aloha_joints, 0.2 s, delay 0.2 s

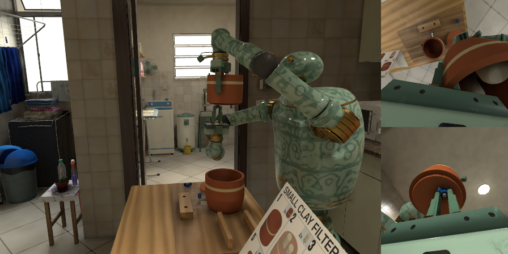R joints 82 35 -105 107 12 140 144, 412 -144 403, -5 0 100, 99 10 5, 17. L joints 139 -7 -84 56 -120 149 -20, 419 -59 492, 3 4 -100, -49 -87 -5, 10. Torso joints 301. Base. Camera 635 1065 540, -8 -98 -18, -100 8 -2
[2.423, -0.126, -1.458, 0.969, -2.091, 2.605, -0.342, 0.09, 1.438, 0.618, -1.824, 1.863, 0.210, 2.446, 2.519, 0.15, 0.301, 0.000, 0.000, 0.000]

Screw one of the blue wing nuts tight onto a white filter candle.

[2.411, -0.112, -1.419, 0.964, -2.082, 2.593, -0.321, 0.00, 1.452, 0.625, -1.824, 1.878, 0.236, 2.427, 2.497, 0.00, 0.301, 0.000, 0.000, 0.000]
